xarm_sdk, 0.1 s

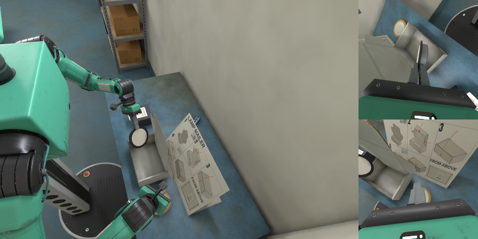R 443 -290 240, 50 45 -74, 66 -75 -1, 0. L 381 61 215, 9 -58 -81, -51 68 -54, 4. Base. Camera 384 -505 1039, 22 55 -81, 96 -28 8
right.set_servo_cartesian([442.9, -289.7, 239.7, -179.4, -42.2, 41.0])
right.set_gripper_position(0)
left.set_servo_cartesian([381.0, 61.2, 215.3, -146.5, -13.2, -151.8])
left.set_gripper_position(33)
base.move(0.0, 0.0, 0.0)

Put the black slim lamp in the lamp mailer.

right.set_servo_cartesian([442.9, -290.1, 239.5, -179.4, -42.3, 41.0])
left.set_servo_cartesian([383.9, 4.1, 218.7, -146.3, -9.2, -157.8])
left.set_gripper_position(0)
